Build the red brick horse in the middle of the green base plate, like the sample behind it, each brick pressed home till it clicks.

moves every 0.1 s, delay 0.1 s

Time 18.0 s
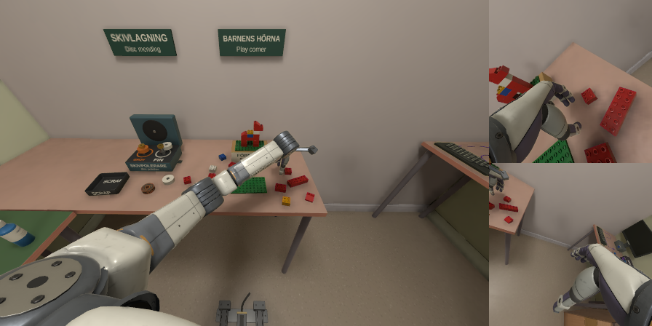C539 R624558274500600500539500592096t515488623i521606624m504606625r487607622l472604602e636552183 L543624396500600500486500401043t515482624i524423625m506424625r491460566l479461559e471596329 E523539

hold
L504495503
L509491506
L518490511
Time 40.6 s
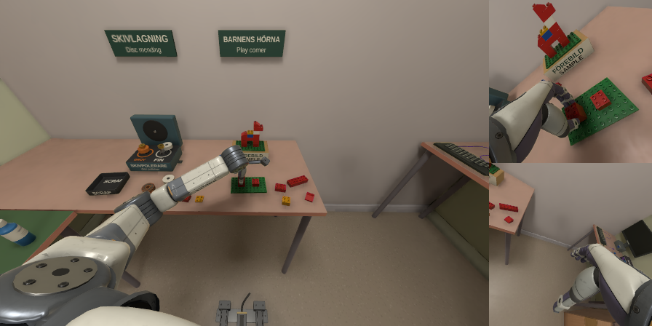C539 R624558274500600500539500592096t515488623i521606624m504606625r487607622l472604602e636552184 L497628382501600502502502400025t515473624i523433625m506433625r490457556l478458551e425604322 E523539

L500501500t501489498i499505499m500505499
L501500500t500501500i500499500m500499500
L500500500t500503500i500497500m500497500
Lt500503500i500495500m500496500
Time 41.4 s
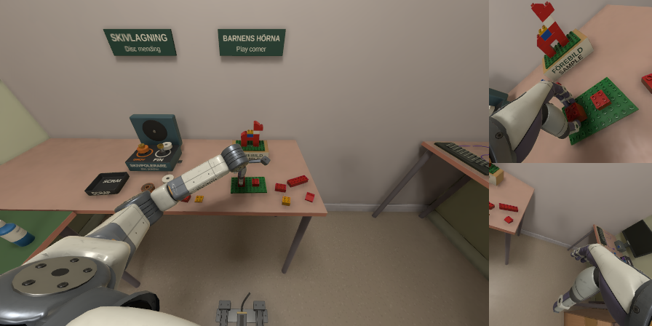C539 R624558274500600500539500592096t515488623i521606624m504606625r487607622l472604602e636552183 L497627381500600500501500400040t515481624i523426625m506426625r490458557l478460553e425603321 E523539

L500484501500499500500r500501504l501503504
L498481507500495500500i501498500r500503504l501502503e505490509
L495484513500491500500r500502504l501501503
L493488519500485500500
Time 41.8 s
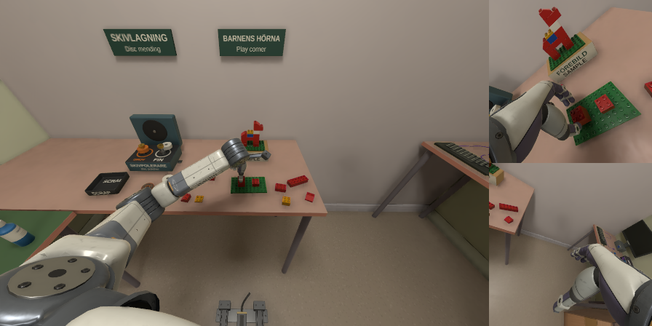C539 R624558274500600500539500592096t515488623i521606624m504606625r487607622l472604602e636552183 L496621384500600500507500400044t515483624i524424625m506424625r490461562l479462557e427600324 E523539

L492493521500481500500
L492496521500480500500r500500502l500500501
L492497521500480500500r500499501l500500501
L492498520500479500500r500499501l500500501
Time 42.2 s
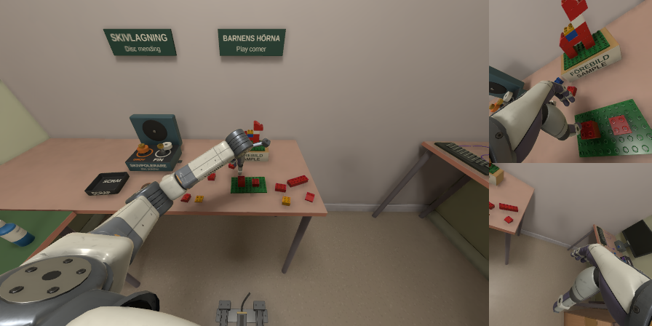C539 R624557274500600500539500592096t515488623i521606624m504606625r487607622l472604602e636552183 L493619392501600500533500406044t515483624i524423625m506424625r490461565l479461558e434599327 E523539

L493498520500479500500r500499501
L493499520500479501500l500500501
L493499520500479501500
L492500519500480500500
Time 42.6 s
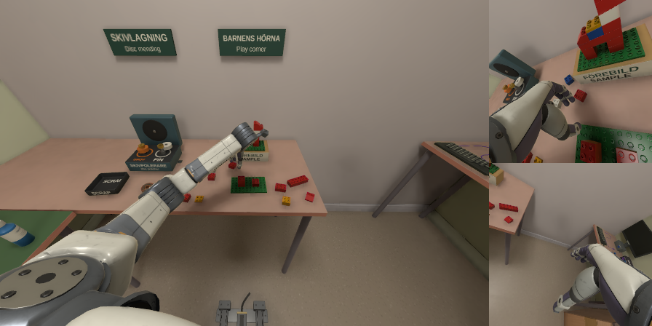C539 R624557274500600500539500592096t515488623i521606624m504606625r487607622l472604602e636552183 L490618400500600500559500419044t515483624i524423625m506424625r490460566l479461559e442596331 E523539

L492500520500480500500
L492501521501479500500
L493503521501479501500
L492506520500479501500
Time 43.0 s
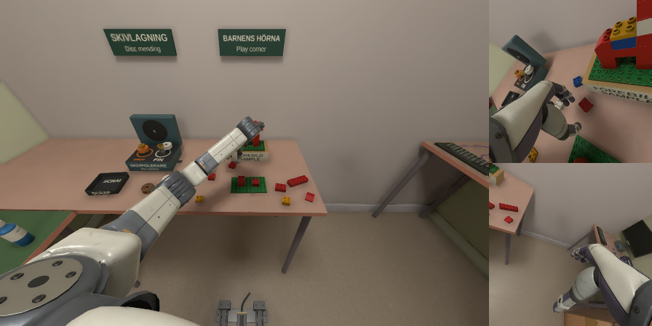C539 R624557274500600500539500592096t515488623i521606624m504606625r487607622l472604602e636552183 L487619409500600500581500442044t515483624i524423625m506424625r490460566l479461560e452592333 E523539

L492509519500481500500
L494512515500486500500
L497514509501492500500
L499510504501496500500
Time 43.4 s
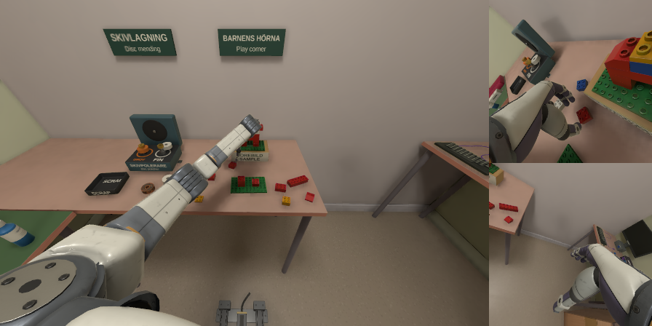C539 R624558274500600500539500592096t515488623i521606624m504606625r487607622l472604602e636552183 L485623414500600500590500456044t515483624i524423625m506424625r490460566l479461560e460588335 E523539

hold
hold
hold
L501508499500501500500
L502517499500502500500t500499500
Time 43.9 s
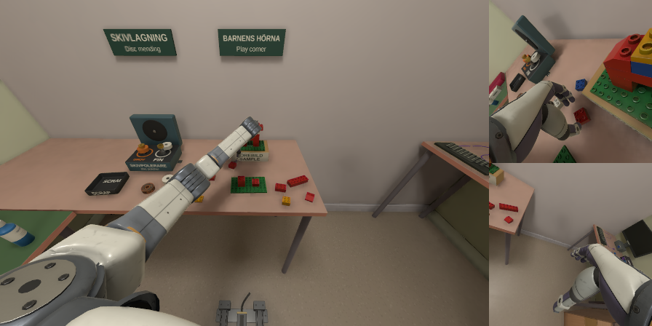C539 R624558274500600500539500592096t515488623i521606624m504606625r487607622l472604602e636552183 L485626414500600500590500457044t515483624i524423625m506424625r490460566l479461560e460588335 E523539

L502521499t501494500i499502500m500503500r500500499l500499499
L500518500t500495500i500504500m500505500r499500500l500499500e499504498
L500514500t500496500i500505500
L499510500t500497500i500504500m500505500
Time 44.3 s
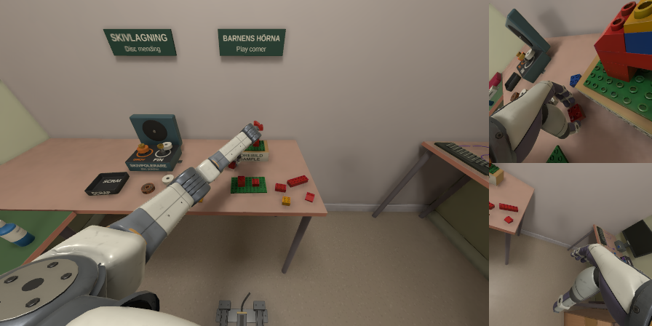C539 R624558274500600500539500592096t515488623i521606624m504606625r487607622l472604602e636552183 L485633414500600500590500456035t515478624i524428625m506429625r490460566l478460559e460591334 E523539

Lt500497500i500504500m500505500
Lt500497500i500504500m500505500r501500500
Lt500496500i500504500m500505500
Lt500501500i500504500m500499500
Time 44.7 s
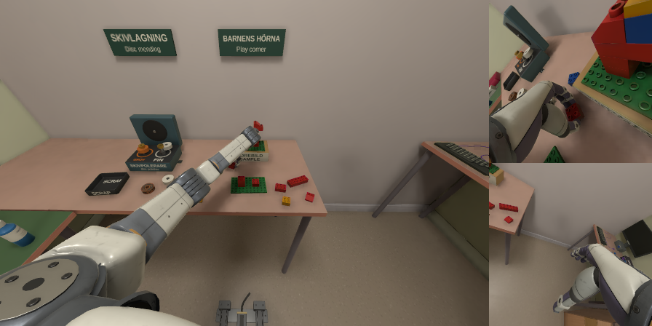C539 R624558274500600500539500592096t515488623i521606624m504606625r487607622l472604602e636552183 L485634414500600500590500456029t515476625i524432625m506433626r490460566l478460560e460591333 E523539

Li500502500m500499500
Lt501483496i499507498m500508497r500500499l501500499
Lt503466489i498513496m500517494r500500497l501500497
L500497499t505457481i497520493m499521490
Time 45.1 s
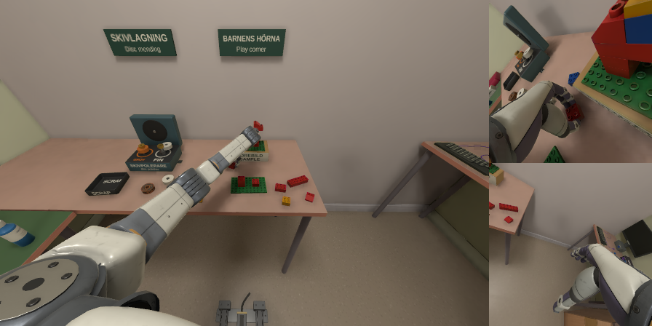C539 R624558274500600500539500592096t515488623i521606624m504606625r487607622l472604602e636552183 L485634414500600500590500456026t515475624i524433625m506433625r490460565l479460558e460591333 E523539

L501490499r500500497
L504483495500504500500t505459481i497521492m499522490r500500497l500500498
L510479489500511500500l500500498
L514480483499517500500r500500497l500500498
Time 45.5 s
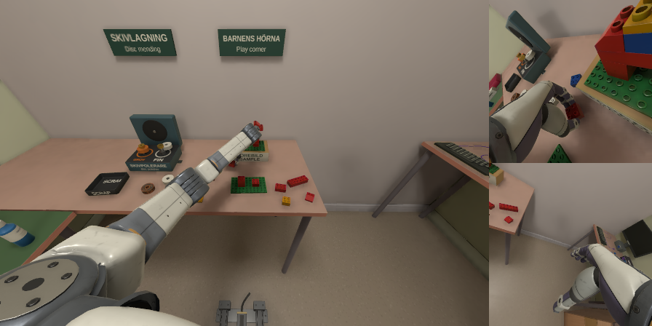C539 R624558274500600500539500592096t515488623i521606624m504606625r487607622l472604602e636552183 L487627411500600500585500448025t515473624i523433625m508433625r491460561l479460555e458592333 E523539

L517483480500520500500r499500497l500499498
L518486479500521500500
L519489479500521500500r500499497l500499498
L519490480499520500500
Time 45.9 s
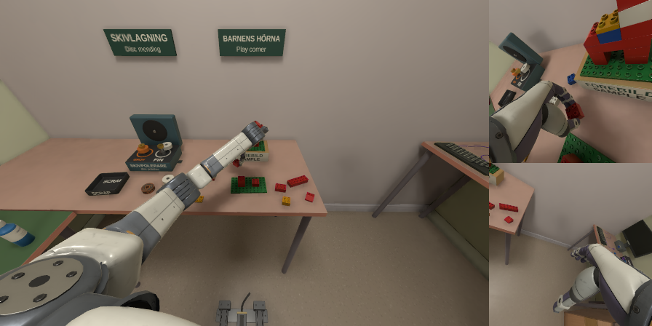C539 R624558274500600500539500592096t515488623i521606624m504606625r487607622l472604602e636552183 L494622404500600501570500428025t515473624i523433625m508434625r490459558l478459553e451596332 E523539

L518492480499520500500e487503498
L518493479500521500500r500499499l500499498
L518494479500521500500
L519494479500520500500
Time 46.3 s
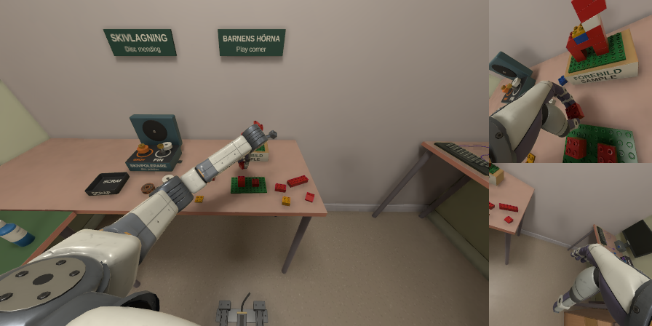C539 R624558274500600500539500592096t515488623i521606624m504606625r487607622l472604602e636552183 L501619395500600500547500412025t515473624i523433625m508434625r490458556l478458551e446597330 E523539

L519495479500520500500r499499499
L520498477499521500500
L520502477499521500500
L518507479500519500500
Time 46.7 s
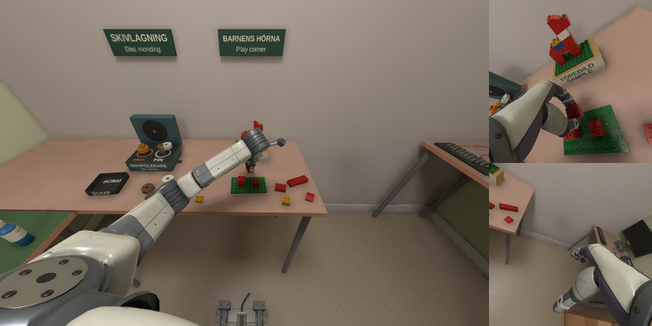C539 R624558274500600500539500592096t515488623i521606624m504606625r487607622l472604602e636552183 L509618387500600500520500402025t515473624i523433625m508434625r490457556l478458550e443599329 E523539

L515514483500517500500
L510516489500512499500
L505515495
L501511498
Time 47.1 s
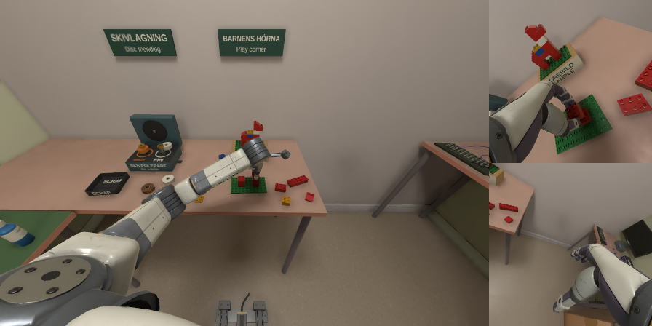C539 R624558274500600500539500592096t515488623i521606624m504606625r487607622l472604602e636552183 L513624382500600500503500400025t515473624i523433625m508434625r490457556l478458550e441603326 E523539

L500505500500500500500
hold
hold
L500500500
hold
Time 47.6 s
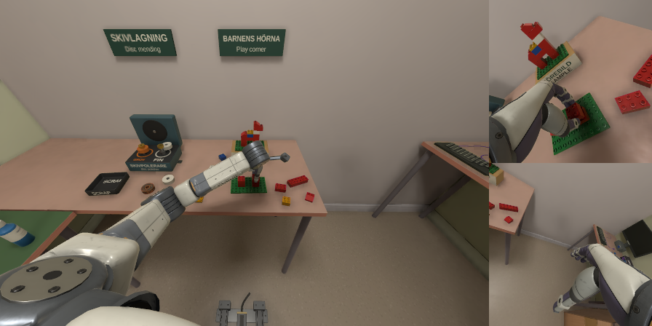C539 R624558274500600500539500592096t515488623i521606624m504606625r487607622l472604602e636552183 L513625382500600500503500400025t515473624i523433625m508434625r490457556l478458550e441603326 E523539

L500502499500501500500e497498501
L500504499500502500500
L499506499
L500506499i499520493m497523489r500499500
L500504500
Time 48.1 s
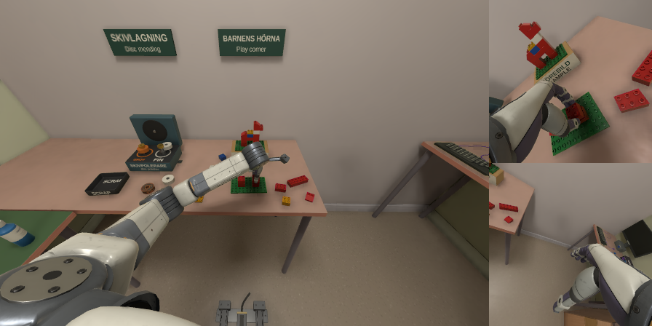C539 R624558274500600500539500592096t515488623i521606624m504606625r487607622l472604602e636552183 L513626382500600500502500400025t515473624i523433625m508434625r490457556l478458550e440603326 E523539

L500503500
Lm500522490
hold
hold
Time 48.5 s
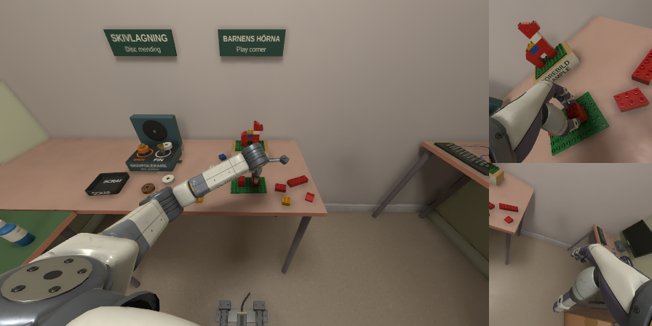C539 R624558274500600500539500592096t515488623i521606624m504606625r487607622l472604602e636552183 L513627382500600501502501400025t516474624i525434625m508434625r490457556l478458550e440603326 E523539

L500507500
L500511500
L500514500
L500515500
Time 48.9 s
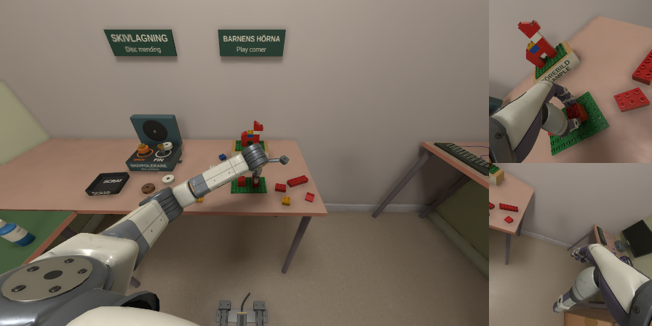C539 R624558274500600500539500592096t515488623i521606624m504606625r487607622l472604602e636552184 L513628382501600501502501400025t516474624i525434625m508434625r490457556l478458550e439604326 E523539

L501514500
hold
hold
L500507500t503468487i497516495m498517493
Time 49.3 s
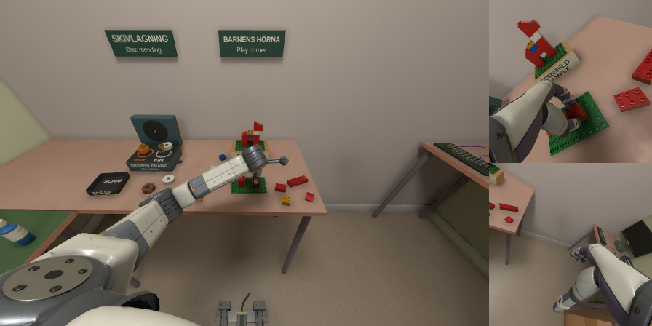C539 R624558274500600500539500592096t515488623i521606624m504606625r487607622l472604602e636552184 L513628383501600501502501400025t516474624i525434625m508434625r490457556l478458550e440604326 E523539

L500501500t501488497i499505499m499506498
L501500500t500501500i500499500m500499500
Lt500503500i500497500m500497500
L500500499t500504500i500495500m501495500
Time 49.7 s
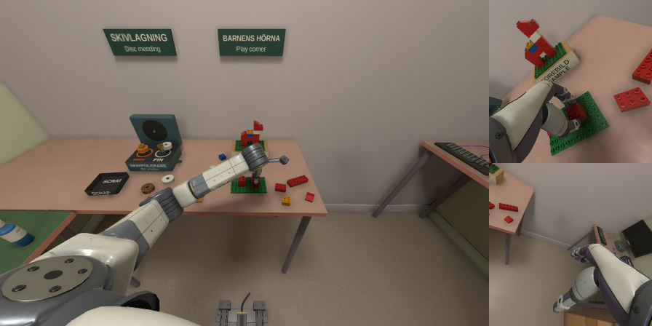C539 R624558274500600500539500592096t515488623i521606624m504606625r487607622l472604602e636552183 L513627382500600500502500400029t516476624i525432625m508432625r490457556l478458550e440603326 E523539

Lt500504500i499495500m499495500r500502504l500502504
Lt499502500m499497500r500501503l500501503
L500499501t499505500i499495500m498495500r500502507l501502506
L500492500t500504500r500501504l501501502
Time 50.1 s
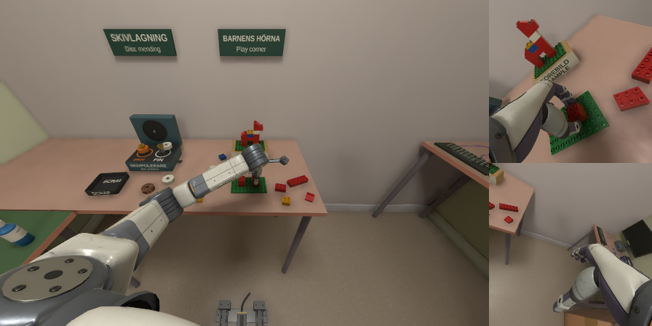C539 R624558274500600500539500592096t515488623i521606624m504606625r487607622l472604602e636552183 L513627382500600500502500400041t515481624i524425625m507425625r490459561l478460555e439604326 E523539

L501485500t500503500r500500504l500500502
L507483501500499500500r500500502l500500502
L514485501500498500500r500500502
L526490502500496500500r500500502
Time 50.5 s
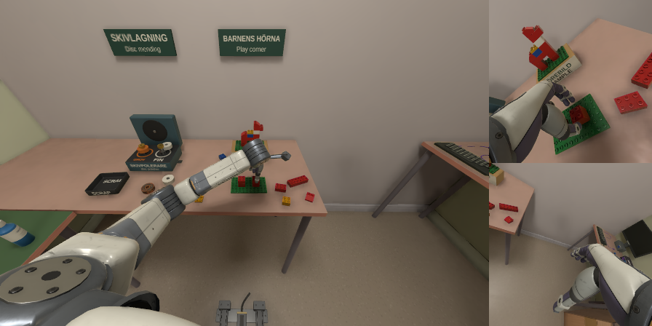C539 R624558274500600500539500592096t515488623i521606624m504606625r487607622l472604602e636552183 L516622382500600500503500400044t515483624i524424625m506424625r490459564l478460557e443601328 E523539

L536494503500493500500r500500502l501500502
L546497504500490500500r500501501e551490506
L552499504500488500500r500501501
L554500505500487500500
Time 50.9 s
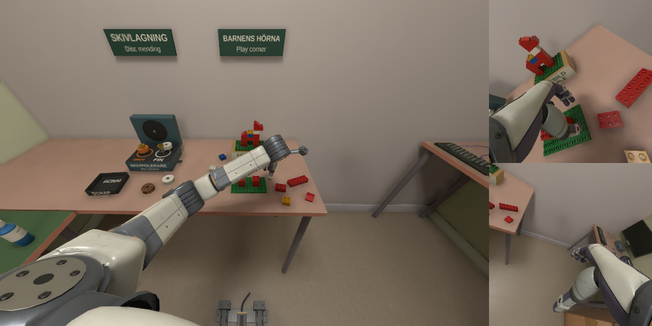C539 R624558274500600500539500592096t515488623i521606624m504606625r487607622l472604602e636552183 L532620383500600500515500401044t515483624i524424625m506424625r490460566l479461559e462598330 E523539

L554501504500487500500
L551502504500488500500
L546504503500490500500e553474491
L538505503501491500500e543471493
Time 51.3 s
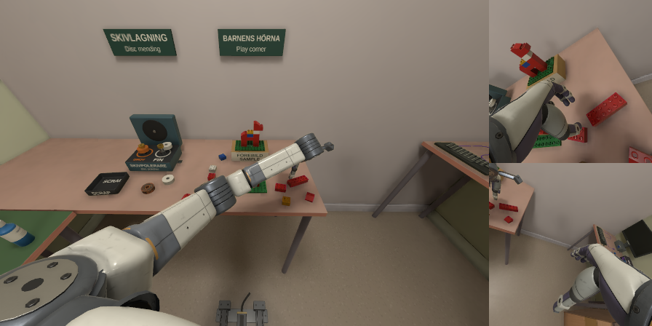C539 R624558274500600500539500592096t515488623i521606624m504606625r487607622l472604602e636552183 L554621385500600499532499405044t515483624i524424625m506424625r490460566l479460559e486590327 E523539

L531506503501493500500e535473492
L521508502e525482493
L513510501500498500500e515489494
L505507501
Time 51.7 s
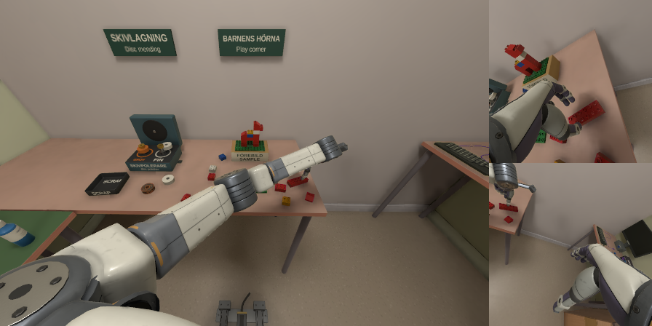C539 R624558274500600500539500592096t515488623i521606624m504606625r487607622l472604602e636552183 L562624386500600500537500407044t515483624i524424625m506424625r490460566l479460559e497582324 E523539

hold
hold
hold
L501509500
L501517500t500499500e499500500
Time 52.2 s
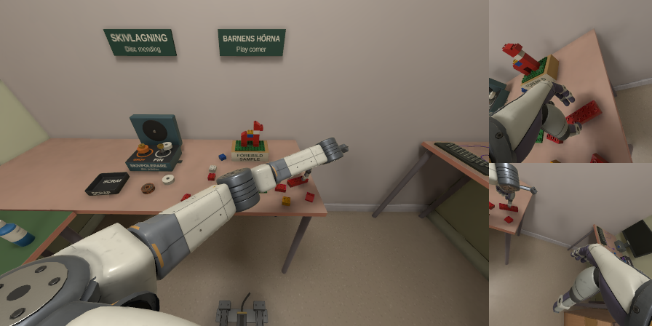C539 R624558274500600500539500592096t515488623i521606624m504606625r487607622l472604602e636552183 L563626386500600500537500407044t515483624i524424625m506424625r490460566l479460559e498581324 E523539

L501521499t500494500i500503500m500503500r500500499e498500500
L500518500t500495500i500504500m500505500r500499500e497499501
L500514500t500496500i500505500m500505500r500499500e499499500
L500509500t500496500i500505500m500505500r500500501e499499500
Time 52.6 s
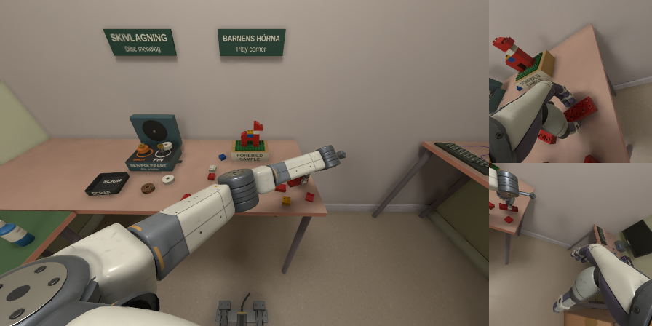C539 R624558274500600500539500592096t515488623i521606624m504606625r487607622l472604602e636552183 L563632386500600500537500407036t515478624i524427625m506428625r490459566l479460559e498581324 E523539

L500504500i500504500m500505500
Lt500497500i500504500m500505500
Lt500496500i500504500m500505500
Lt500501500i500505500m500499500r500500499
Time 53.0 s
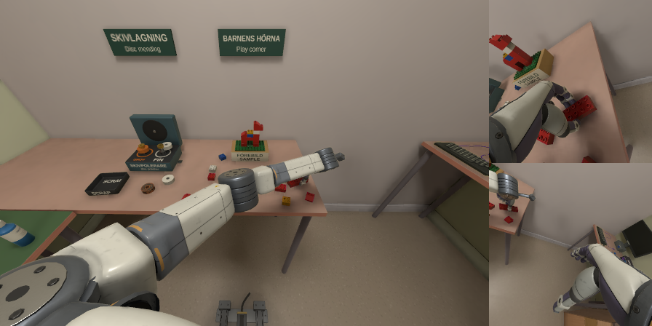C539 R624558274500600500539500592096t515488623i521606624m504606625r487607622l472604602e636552183 L563633386500600500538500407029t515476625i524432625m506433626r490460567l479460559e498581324 E523539

Lt500491498i499503499m500504498
Lt502475492i498510497m499512495r500500497l500500498
Lt504460484i497517494m499519492r500500497
L500497500t505459482i498520493m499520491r500500497l501500497
